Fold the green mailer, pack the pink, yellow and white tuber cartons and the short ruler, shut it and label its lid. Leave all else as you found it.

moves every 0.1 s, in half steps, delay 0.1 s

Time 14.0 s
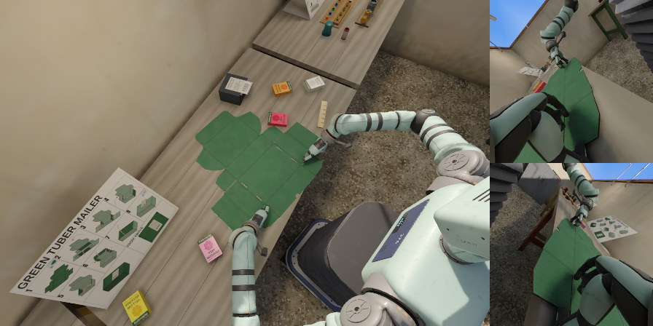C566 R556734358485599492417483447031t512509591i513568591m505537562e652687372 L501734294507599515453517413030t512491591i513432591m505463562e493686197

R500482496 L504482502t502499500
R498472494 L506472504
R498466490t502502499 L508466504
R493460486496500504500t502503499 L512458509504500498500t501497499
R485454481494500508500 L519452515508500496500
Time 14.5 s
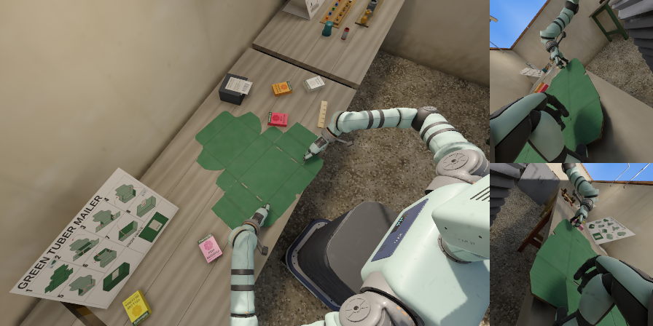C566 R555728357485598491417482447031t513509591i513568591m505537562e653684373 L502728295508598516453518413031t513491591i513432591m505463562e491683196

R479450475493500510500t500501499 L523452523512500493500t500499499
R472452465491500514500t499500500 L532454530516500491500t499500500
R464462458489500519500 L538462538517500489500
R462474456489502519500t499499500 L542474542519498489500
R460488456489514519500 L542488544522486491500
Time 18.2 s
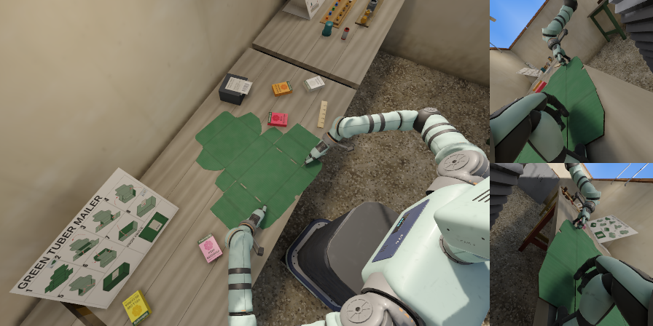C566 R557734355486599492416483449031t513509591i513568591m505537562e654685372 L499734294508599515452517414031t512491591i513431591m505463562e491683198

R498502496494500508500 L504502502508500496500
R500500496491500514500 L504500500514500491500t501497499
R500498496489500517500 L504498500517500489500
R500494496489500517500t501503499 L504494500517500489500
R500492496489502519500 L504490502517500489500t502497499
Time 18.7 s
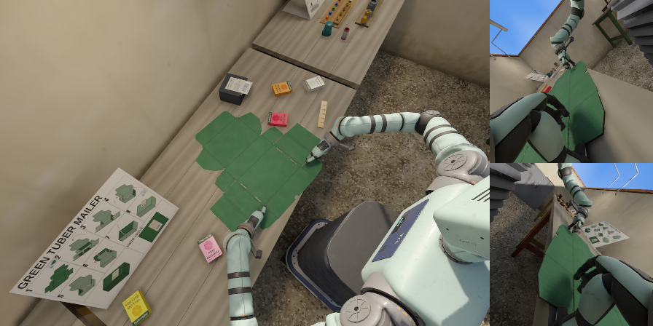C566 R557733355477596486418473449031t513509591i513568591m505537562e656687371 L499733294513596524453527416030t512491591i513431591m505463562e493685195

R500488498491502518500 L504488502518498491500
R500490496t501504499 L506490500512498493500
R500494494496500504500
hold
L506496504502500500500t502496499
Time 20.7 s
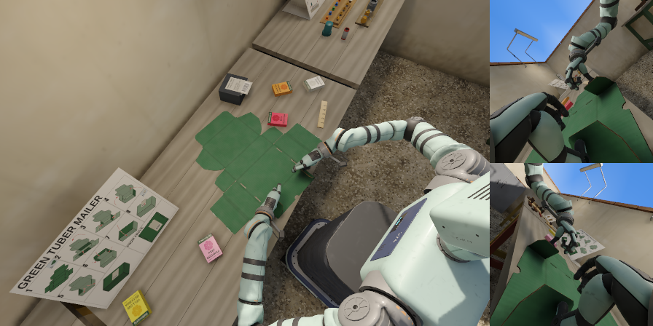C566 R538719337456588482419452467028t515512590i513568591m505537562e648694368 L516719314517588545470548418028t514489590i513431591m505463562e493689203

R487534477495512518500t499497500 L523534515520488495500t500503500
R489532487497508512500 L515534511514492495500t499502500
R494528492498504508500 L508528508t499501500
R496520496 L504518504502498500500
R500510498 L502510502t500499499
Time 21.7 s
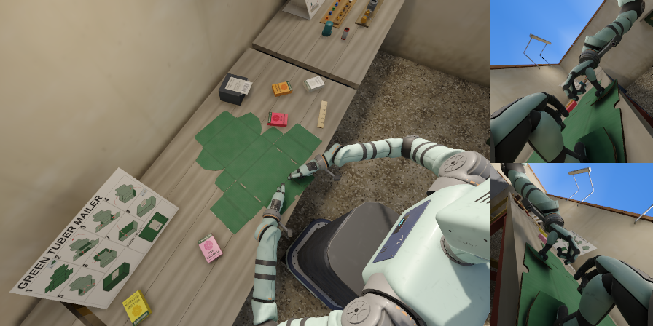C566 R535728333446583483422444474030t512510591i513568591m505537562e648707357 L520728317515583554477556421029t512490591i513431591m505463562e502702203

R520412541509488474500t501500500 L461410480474512509500
R520414541507490480500 L461412480480510507500
R507438556507492484500 L445438491482506507500
R490468577507498484500 L424470506482502507500
R478496587505502486500 L413496518486500505500
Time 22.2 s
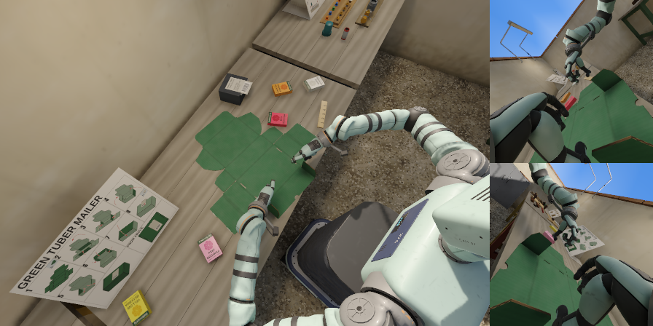C566 R538710347466593486415463463030t513510591i513568591m505537562e644686374 L506710313512593534467536413030t513490591i513431591m505463562e487680205

R472512587503504488500e464490506 L409512525488496505500
R470518588505504490500 L411518526490494504500
R472520585505504490500 L415520524490494504500
R474522583505506490500 L415522524488494505500
R474522583505506490500 L415524524490496504500
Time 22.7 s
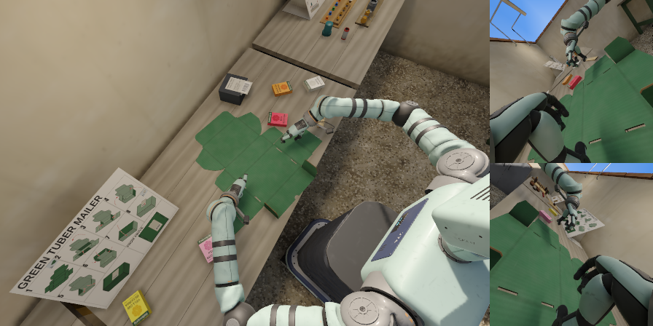C566 R531715372477597490410475465030t513510591i513568591m505537562e634681377 L481715320509597524469526409030t513490591i513431591m505463562e484677216

R472532581506506492500 L419532526490496506500
R472544573506506492500 L427544526492494506500
R475562553 L445562523494496504500
R478572533504502498500 L465574520
R487556517 L485556513
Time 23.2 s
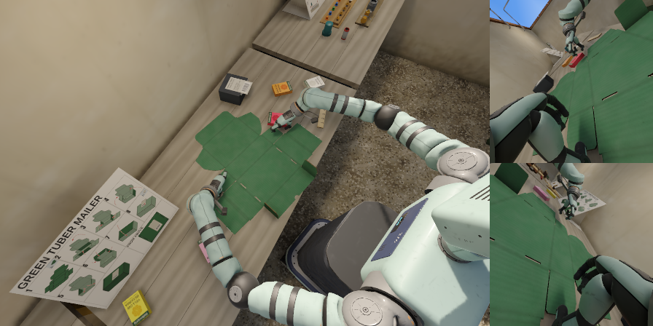C566 R523728391483598493407482467030t513510591i513568591m505537562e619682374 L461728327506598517470518406030t513490591i513431591m505463562e486679235

R494532504 L496532506
R496512494 L504512504
R496504490 L510504505
R492504490 L510504507
R492504490 L508504508
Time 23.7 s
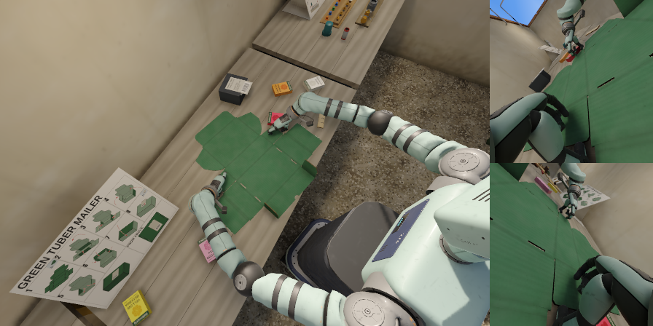C566 R521734392483598494407482467030t513510591i513568591m505537562e612684371 L461734329505598517471518406029t512490591i513431591m505463562e490682242

L506504506
R496504492t501501500
R498502494496500508500 L506502504508500498500
R498500494495500516500t502502500 L504500502516500495500t502498500
R500498496493500518500 L504498500518500493500
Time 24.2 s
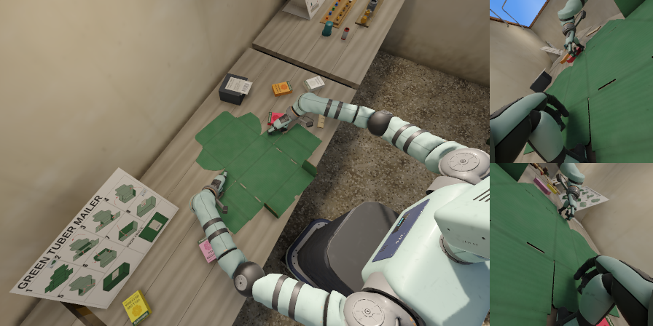C566 R520734391480598493408479467031t512509591i513568591m505537562e612685370 L461734330505598520471521407031t512492591i513431591m505463562e490683242

R500494496493500518500t502503499 L504496500520498493500
R500492496493500518500 L504492500520498493500
R500488494493500518500t502503499 L506488500518500495500t502497499
R500490494t503503499 L506490500512500495500
hold
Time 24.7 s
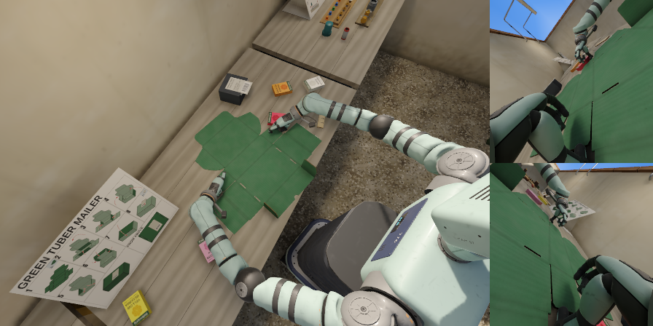C566 R520732392466593488412464469031t511509591i513568591m505537562e616690369 L461732330510593535472536411031t512491591i513431591m505463562e491687237

R500494492 L508496502t503496498
Rt504503499
hold
Lt504497499
R496492492t504504498 L508492506
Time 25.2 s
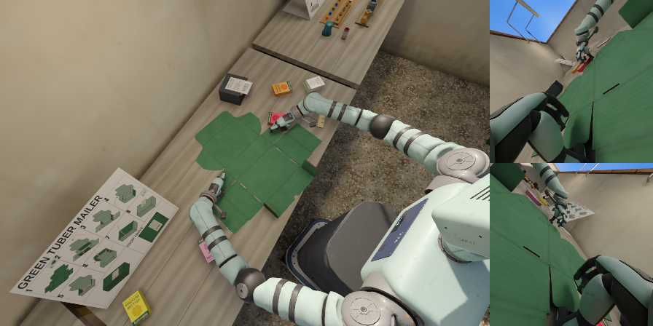C566 R521732392465593488412463469030t512510591i513568591m505537562e617690369 L461732329511593536473537411029t512490591i513431591m505463562e491687237

R496478490 L510480505
R491466486 L512466509
R485458479 L519458515
R479454473 L525456523t505497498
R468458464498502502500t505503499 L534458532
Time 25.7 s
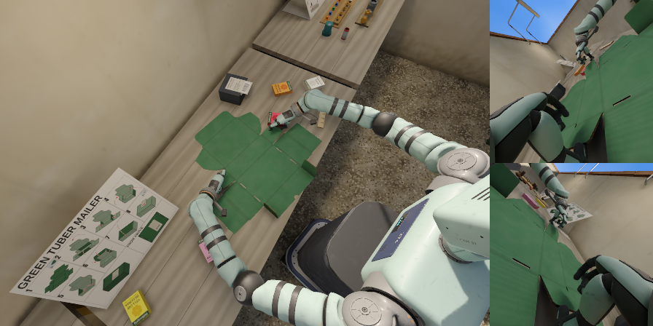C566 R519724390465593489412464469029t512511590i513568591m505537562e618687371 L462724331510593536473537411029t511490591i513431591m505463562e490685236

R460466458t505501499 L542466542
R454480452498500504500e476496497 L548478548504498498500
R453492448496500506500t504498500 L551492550506498498500t505503500e505506520
R453506448496502510500t503496501 L549506550510498498500t504505501e513514521
R457516450495502514500t502493501 L546516544516498495500t503507501
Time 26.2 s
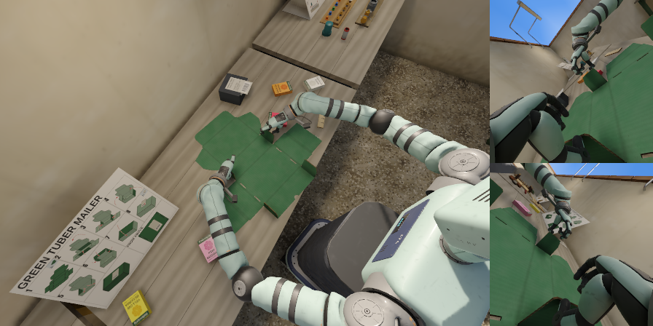C566 R508715379463592487413460470024t515516589i513568591m505537562e613684371 L473715342511592538473539412023t515483589i513431591m505463562e489682239

R464520456493502520500t501494501 L544520538520500493500t500506501
R474526461495502522500t500496500 L537524528522500495500t499504500
R482532469495502520500t499497500 L531532520522498495500t498503500
R487534479495502516500t498498500 L523536513518498495500t498502500
R491530486497502512500t498498500 L512532509510498498500t498501500
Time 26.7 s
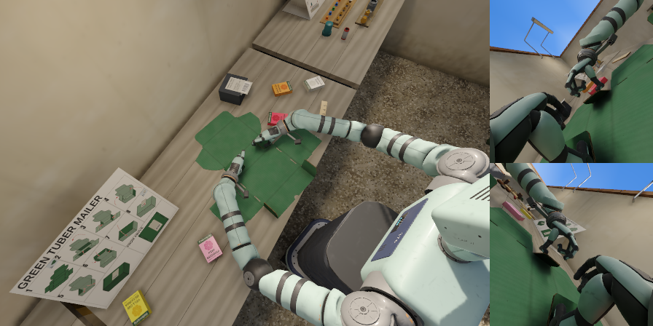C566 R499724369447583483421445473031t516509591i513568591m505537562e609694362 L482724351515583553477556420030t515491591i513431591m505463562e497693244

R494524490498500506500t498499499 L508524506506498500500t498501499
R498516494t498500499 L506516502t498500499
R500508496t498501499 L504508500
R500508498 Lt499500499
hold
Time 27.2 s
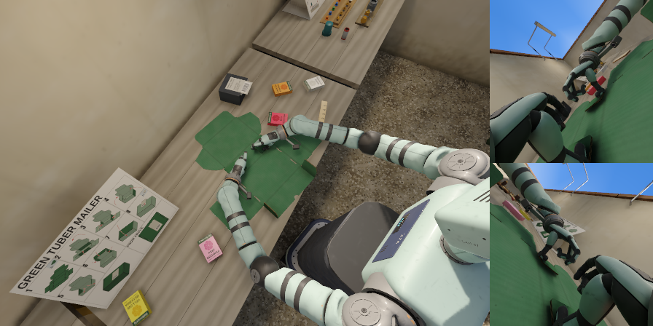C566 R498728367444581482423442474031t512509591i513568591m505537562e606698357 L484728352515581557478559422030t512491591i513431591m505463562e501697246

Lt501500500
hold
Rt500500499
hold
R502496504500498500500 L496496498498504500500
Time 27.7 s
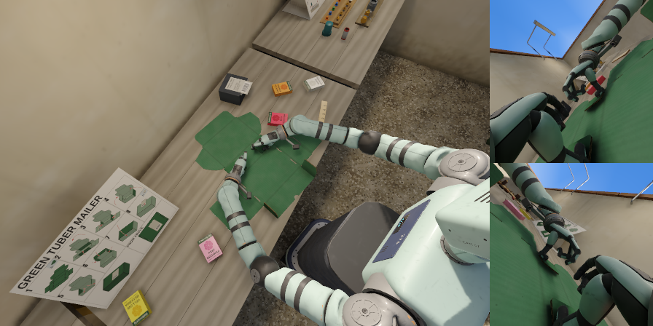C566 R498728367445582483423442474030t512510591i513568591m505537562e606698358 L484728353515581556478558422030t512491591i513431591m505463562e501697246

R513462519505492486500 L481464487484508503500t501499499
R526424531509488476500t501500500 L471426473474512507500
R541406528509488476500 L474404459474512509500t501500500
R557412527509488478500 L475410443478512509500
R578446532509490480500 L472446421480510507500t500501500e462448456
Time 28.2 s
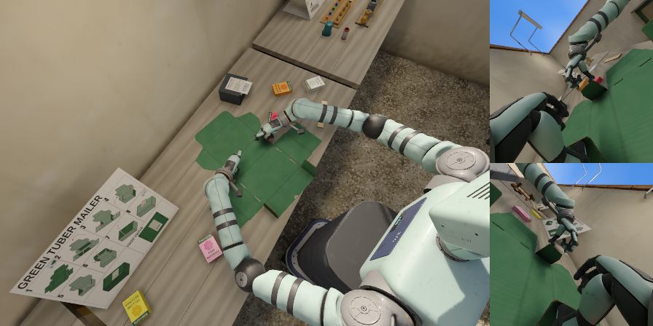C566 R505714374461591484417458465030t513510591i513568591m505537562e609687368 L477714346514591539468542415029t513490591i513431591m505463562e491685243

R592484538507492482500e558470535 L467486405482508505500e471468441
R596510539505494484500e565484525 L465510402484506505500
R598522539505494486500e565492517 L465524402486506505500
R598528537505494486500 L467526402486506505500
R598530535505494486500 L469530401486506505500
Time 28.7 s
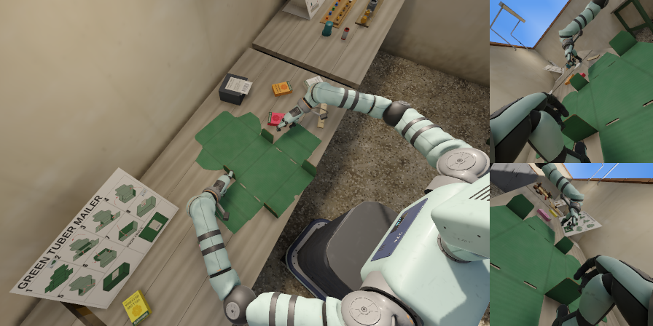C566 R530714384476596489414473457030t513510591i513568591m505537562e626680377 L468714320510596525461527412030t513490591i513431591m505463562e484677226

R596538531505494488500 L471536403488506505500
R589552526504492490500 L477550409490508504500
R577570514502490494500 L490570424492510502500
R556574503502490496500 L499576446496510500500
R528554499 L503554472
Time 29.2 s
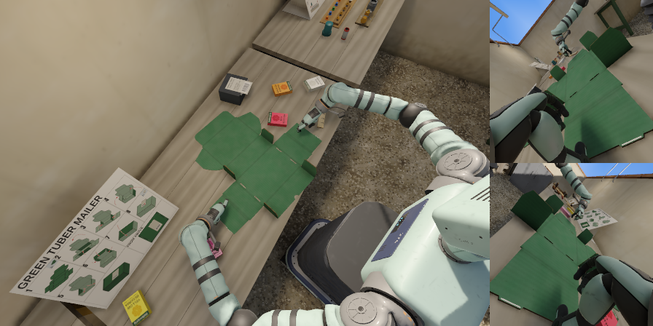C566 R553729391484598491415481450030t513510591i513568591m505537562e642682376 L462729297508598517453519413030t513490591i513431591m505463562e486680212

R508528496 L504528494
R498508492 L506508504
R494502490 L510504505
R492502490 L510504509
R492502492 L508502510
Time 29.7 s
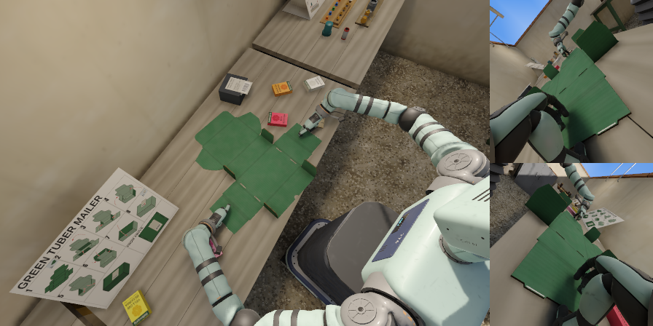C566 R554734390485598491416483449030t513510591i513568591m505537562e642686374 L464734296508598516452518414029t512490591i513431591m505463562e488683212

R494502494 L506502506t501500500
R496502496498500502500 L506502504502500498500
R498500496494500508500 L504502502508500496500
R500498496491500514500 L504498502514500491500
R500496498489500517500 L502496502517500489500t502498500
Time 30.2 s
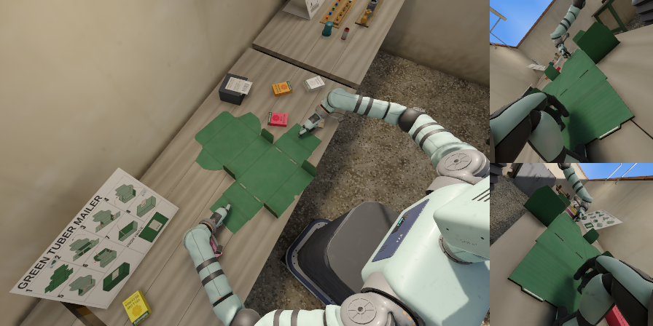C566 R554734389482598489417479449031t513509591i513568591m505537562e642686374 L464734296510598519452521415031t512491591i513431591m505463562e488684212

R500494498489500517500 L502494500517500489500
R500490498489500517500t500502500 L504490500518500491500
R502488498491502514500 L504488500516500491500
R500490496495502510500 Lt501497499
Rt501503499 L504494502504498498500
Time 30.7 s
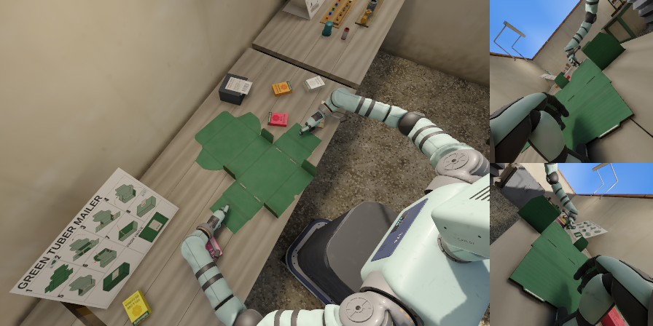C566 R554732389469593481420464452031t512509591i513568591m505537562e644690371 L464732296518593532454537419031t513491591i513431591m505463562e490688211

hold
hold
R496480492 L506480504t501497498
R494462490500500500500t502504498 L510462507t501496498
R487454485 L517454513500500500500
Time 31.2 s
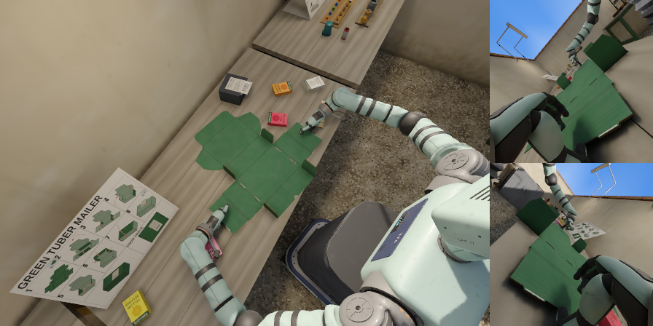C566 R554729389468593481421463452031t512509591i513568591m505537562e645690371 L464729296518593533455537419030t513491591i513431591m505463562e490687210

R481452477500500498500 L523454521498500502500e488476501
R477458473502500496500 L527458527t501497499
R472468469 L527466529498500500500
R473476471t503502499e488490509 L527476529
R477486477498500498500 L523486523498500498500
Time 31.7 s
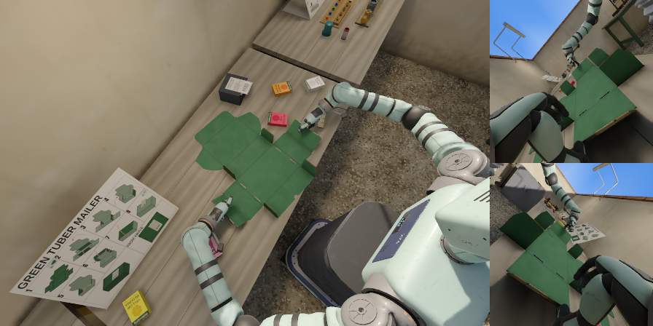C566 R549718384470594483420466451028t512512590i513568591m505537562e645684374 L469718301516594530454534418028t512488590i513431591m505463562e487681209

R500502498502500494500 L500500502494500502500t502500500
R523512521505500490500t503499500 L479510477490500506500
R535502526507502486500t502498500 L476502463486500507500t501502500
R541484518509502486500t499497501 L484486459484500509500t499502500
R536466500509500488500 L500466464488500509500
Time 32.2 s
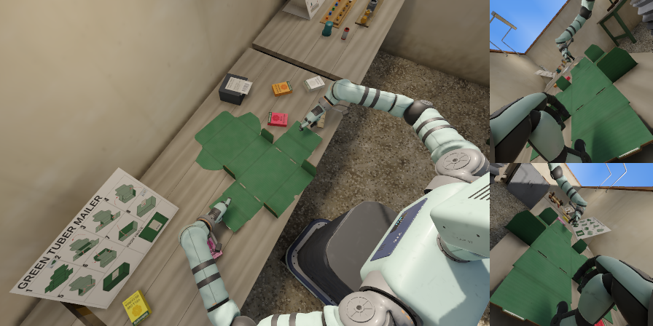C566 R553718388480597487417476450027t515513590i513568591m505537562e646680377 L466718297512597521453524415027t514488590i513431591m505463562e486678208

R527458487506500492500 L515456473490500504500t499502500
R515470487502500496500t499499500 L513470485
hold
L500498502500500500500
hold
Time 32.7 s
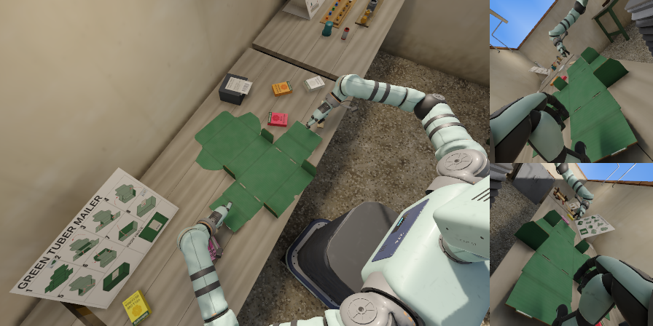C566 R558712386485598491416482449030t513510591i513568591m505537562e651673378 L467712292508598515452518414029t513490591i513431591m505463562e485671203

hold
hold
Lt500501503i500498505m500500504
Lt503507509i501491511m499499517
Lt500513513i502484513m498481536
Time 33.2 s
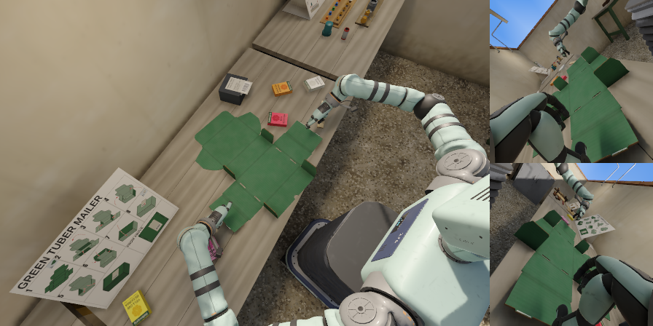C566 R558712386485598491416482449030t513510591i513568591m505537562e651673378 L467712292508598516452518414031t513490592i513430594m505464564e485671203

Lt498518509i503485508m498454538
Lt499513504i504490502m499454525
Lt500508501m500465509
Lt500503500i502498500m500482500
Lt499502500
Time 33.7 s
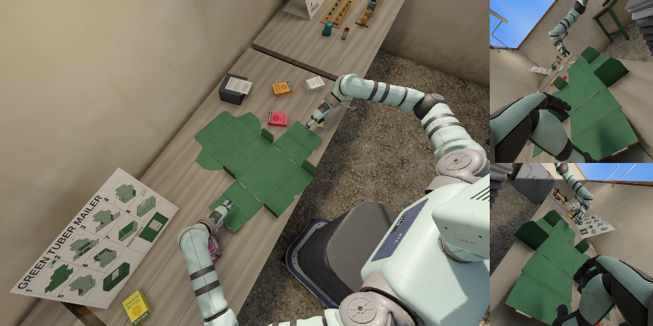C566 R558712386485598491416482449030t513510591i513568591m505537562e651673378 L467712293508598516452518414080t513510603i517412604m503416606e484671203

hold
Lm500499500
R500496494502498500500t500502500i500497501 L506496504t500497501i500503501m500503500
R498494468504496498500t501508500i501492501 L528490531494502504500t500495502m500502501
R499492442506494498500t500506500i500498500 L551484560488506507500t501484504i500509503m500505501
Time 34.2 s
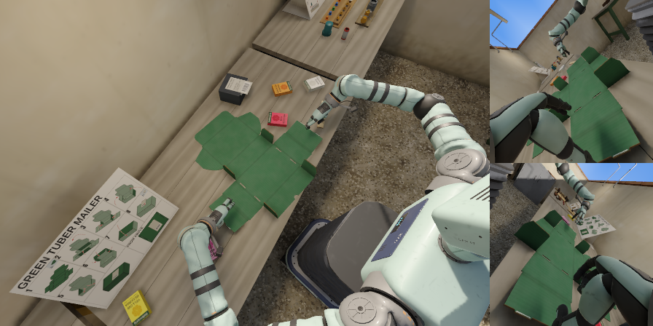C566 R557712385485599492416483448028t513511591i513567591m505537562e650673378 L468712294508599515452517414080t512509604i518412605m503412605e484671203

R499492432508492498500t500509498i501492497m500500498 L562480571486508507500t500499501i500502501m501500500
R498492428508492496500t500501500i500496500m500500501 L564480575486508509500t500490502i500508502m500504500
R496492428508492496500t500501500m500500501 L564486575488506509500t500505498i500498499m500500499
R496492428508492498500i500498502m500500501 L564492571492504506500t500497501i500501500m500501500
R496492428508492498500t500503500i500499500 L563502569496504504500t500507499i500495499
